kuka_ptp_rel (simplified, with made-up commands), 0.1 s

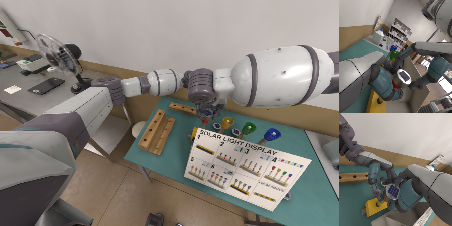R joints 118 25 -108 124 68 -103 141, 569 -28 261, 1 -1 -100, 72 -69 1, 46, tips 26 24 153, 33 96 154, 8 86 153. L joints 85 30 -82 76 143 -80 -21, 592 -23 227, -88 -19 -44, -21 98 0, 35, tips 22 -19 153, 21 -95 155, 9 -54 92. Torso joints 520. Base. Camera 158 28 691, 62 23 -75, 35 -94 0

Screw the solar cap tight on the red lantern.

R: GRIP(31.2)
L: PTP_REL {A1 0.43, A2 -0.71, A3 0.44, A4 -1.87, A5 0.07, A6 -1.30, A7 -0.12}
L: GRIP(36.7)
